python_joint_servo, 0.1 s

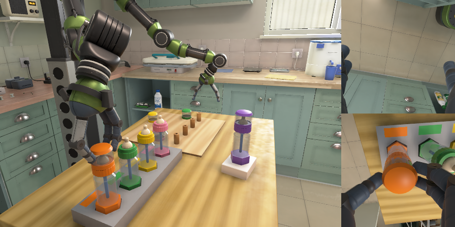R joints 46 39 62 -30 -77 -128, 491 -724 1037, 0 4 -100, 15 99 4, 38, tips 0 -27 144, 12 28 146, -12 28 146. L joints 0 39 37 0 -116 0, 601 220 896, 0 0 -100, -100 0 0, 126, tips 0 75 145, 12 -74 147, -12 -74 147. Torso joints 765. Base. Camera 748 -1087 1262, -26 91 -33, 96 26 -2
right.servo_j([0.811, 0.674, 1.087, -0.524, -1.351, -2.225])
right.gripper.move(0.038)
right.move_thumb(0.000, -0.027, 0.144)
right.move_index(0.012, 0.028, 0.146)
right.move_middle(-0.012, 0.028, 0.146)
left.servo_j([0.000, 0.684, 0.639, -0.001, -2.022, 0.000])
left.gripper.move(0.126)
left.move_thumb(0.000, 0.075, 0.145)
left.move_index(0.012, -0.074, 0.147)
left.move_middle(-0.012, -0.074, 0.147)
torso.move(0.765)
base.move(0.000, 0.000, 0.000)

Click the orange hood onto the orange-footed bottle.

right.servo_j([0.811, 0.671, 1.078, -0.526, -1.340, -2.220])
right.gripper.move(0.023)
right.move_thumb(0.000, 0.003, 0.132)
right.move_index(0.012, 0.003, 0.138)
right.move_middle(-0.012, 0.002, 0.137)
